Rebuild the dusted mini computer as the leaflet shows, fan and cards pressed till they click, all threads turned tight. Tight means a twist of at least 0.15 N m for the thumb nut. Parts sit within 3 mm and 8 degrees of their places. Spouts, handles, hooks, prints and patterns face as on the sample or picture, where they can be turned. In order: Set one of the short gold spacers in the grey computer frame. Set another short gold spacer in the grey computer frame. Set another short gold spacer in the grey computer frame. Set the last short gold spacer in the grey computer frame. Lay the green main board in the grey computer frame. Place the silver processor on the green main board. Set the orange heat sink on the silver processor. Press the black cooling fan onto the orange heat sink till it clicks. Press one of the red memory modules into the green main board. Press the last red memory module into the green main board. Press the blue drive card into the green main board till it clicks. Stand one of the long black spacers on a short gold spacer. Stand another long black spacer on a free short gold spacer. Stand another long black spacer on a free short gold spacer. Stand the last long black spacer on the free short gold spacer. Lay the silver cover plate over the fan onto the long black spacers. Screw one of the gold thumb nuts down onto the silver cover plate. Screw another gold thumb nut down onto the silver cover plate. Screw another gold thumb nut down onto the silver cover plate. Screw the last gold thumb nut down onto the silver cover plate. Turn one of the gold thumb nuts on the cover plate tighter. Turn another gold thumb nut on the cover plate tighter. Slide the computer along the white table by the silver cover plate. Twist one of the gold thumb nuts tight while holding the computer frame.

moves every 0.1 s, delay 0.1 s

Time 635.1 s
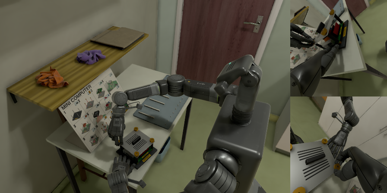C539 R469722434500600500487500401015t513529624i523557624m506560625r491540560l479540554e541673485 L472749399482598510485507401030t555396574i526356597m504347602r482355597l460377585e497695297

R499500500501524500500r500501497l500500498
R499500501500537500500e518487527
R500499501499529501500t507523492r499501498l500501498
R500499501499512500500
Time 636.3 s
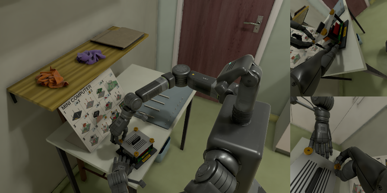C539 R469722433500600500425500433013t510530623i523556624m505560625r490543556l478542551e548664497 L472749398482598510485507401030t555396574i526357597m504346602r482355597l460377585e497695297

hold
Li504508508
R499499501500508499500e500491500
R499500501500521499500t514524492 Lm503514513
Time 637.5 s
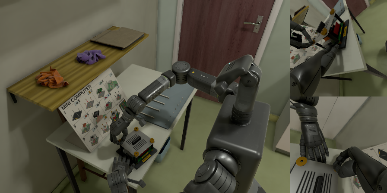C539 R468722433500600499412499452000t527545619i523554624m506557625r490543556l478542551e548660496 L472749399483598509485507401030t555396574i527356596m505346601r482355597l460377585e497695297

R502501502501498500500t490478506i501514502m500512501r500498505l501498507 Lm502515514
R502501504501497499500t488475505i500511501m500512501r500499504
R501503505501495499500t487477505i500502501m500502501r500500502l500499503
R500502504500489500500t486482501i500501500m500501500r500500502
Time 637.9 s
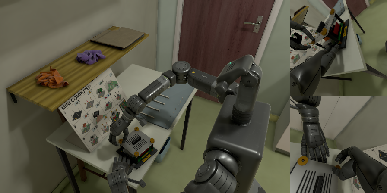C539 R469722433500600500414500450028t519526624i524569625m506570625r490540563l479539558e548660496 L472749399483598509486507401030t555396574i527356596m505346601r482355597l460377585e497695298

R500500502499480500500t496497500m500499500r500500502l500500501 Lm502515515
R500499503500472500500t502505500r500500502
R500500503500466500500t504507500r500500502
R500500502500463500500t503505500 Lm502514514
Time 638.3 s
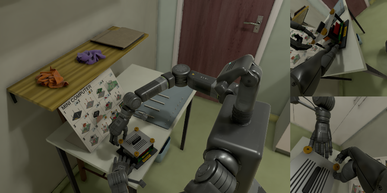C539 R469722434500600500434500425033t513521625i524569625m506569625r490540565l478539559e548665496 L472749399482598510485507401030t555396574i527356597m505346602r482355597l460377585e497695297

R500500501500459500500 Li503509509m502514513
R500499500500456500500
R500499500500455500500
R500500501500458500500 Lm501515514
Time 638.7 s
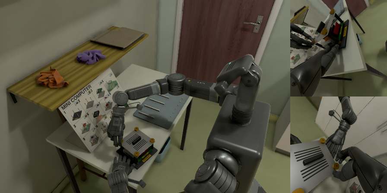C539 R468722434500600500497500400030t514524625i524569625m506569625r490540566l479539559e538672482 L472749399482598510485507401030t555396574i527356596m505346601r482355597l460377585e497695297

R500500501501464500500 Lm501516514
R500499502501474500500
R500499502501487500500
Li502510510
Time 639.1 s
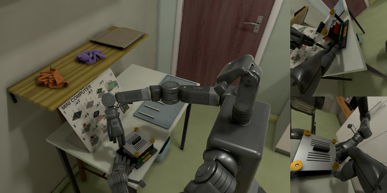C539 R468722434500600500536500407030t514524625i524569625m506569625r490540566l479539559e531670465 L472749399483598510485507401030t555396574i527356597m505347601r482355597l460377585e497695297

hold
R501500501500500500500 Lm501516515
Rt501505500i500496500m500496500
R502500501t501506500i500495500m500495500 Li502509509
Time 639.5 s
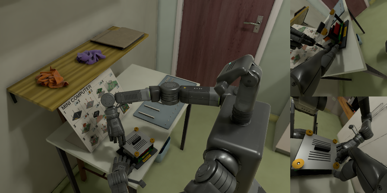C539 R469722434500600500536500407030t515524625i524569625m506569625r490540566l479539559e531670465 L472749399483598510485507401029t555396574i527357597m505347602r482355597l460377585e497695297

R502500502t500506500i500495500m500495500
R502500502t500506500i500495500m500495500 Lm500515514
R501500501500501500500t500500499i500495500m500495500
Ri500494500m500500499
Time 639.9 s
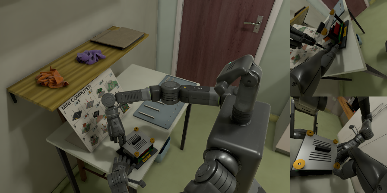C539 R469722434500600500536500407018t515530625i524563626m507563626r490540566l479539559e531670467 L472749399483598510485507401029t555396574i527357597m505347602r482355597l460377585e497695297

R500500501500501500500t501511497i499496499m500495498
Rt502525493i498492497m499490496r500500498l500500498 Lm501515514
R500500501500503500500t503532488i497488494m499486494r500500497l501500497
R501500501500511500500t502525491i498489496m499488495r500500497
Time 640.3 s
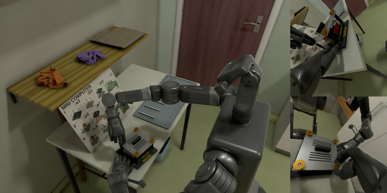C539 R469722434500600500534500406015t515532624i524561626m506563626r490540565l478539558e532670467 L472749399482598510485507401029t555396574i527357597m504347602r482355597l460377585e497695297

R501499500500518500500i498489496r500500497l501501497e512502530 Li502509508
R500499500500524501500t504526490i498488496m499486494r500500497
R500499500499524500500t505527489r500500497l500500498
R500499500499514500500t507530487i497487495m500484493r500500497l500500498 Li502509509
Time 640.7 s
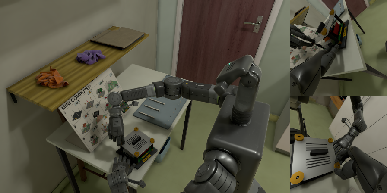C539 R469722434500600500503500400013t511533624i524560625m505562625r490540561l479540555e538672481 L472749399482598510485507401029t555396574i527357597m504347602r482355597l460377585e497695297

Rt510533485i497486494m500483492l500500498 Li502508508m501514513
Rr500501498l500501498
Rr500501498l500501498 Li502509509
R499499500500507500500t511532485
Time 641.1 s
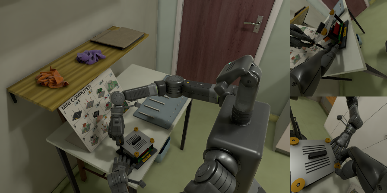C539 R469722434500600500499500400012t510533624i524559625m505562625r490541558l478541552e538672482 L472749398482598510485507401029t555396574i526357597m504347602r482355597l460377585e497695297

R499499501500526500500e515497523
R499499501500538501500t512532485i497486494r499501499l500501499 Li502508508
R499499501499528501500 Li503508508
Rt517531486m500481491r500502499 Lm502513513
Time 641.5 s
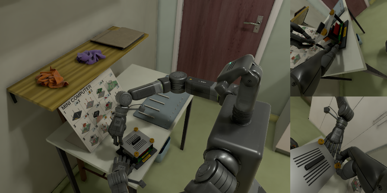C539 R470722434500600500462500408010t505535623i525557624m505564626r490541556l478542551e545671492 L472749398482598510485507401029t555396574i526357597m503347602r482355597l460377585e497695297

Rt520531486m500480490
Li504507508
R499497501t516523492i497492497m499486494 Lm503513512
R499492501t504507498i499498499m499496498
